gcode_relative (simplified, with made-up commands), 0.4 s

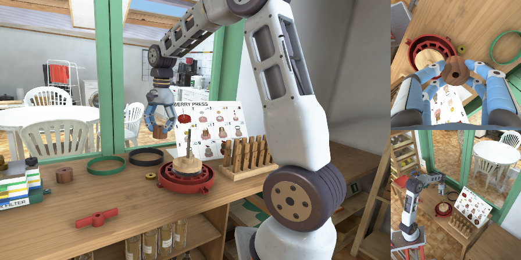R 644 -375 208, 0 0 -100, 96 -26 0, 33, tips 19 -25 146, 18 24 146, -18 24 146, -18 -24 146. Camera 498 414 437, 2 -96 -28, -100 -4 7

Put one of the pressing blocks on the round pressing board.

G91 G1 X-72.0 Y-32.4 Z43.8 A0.0 B0.0 C0.0 S18.1
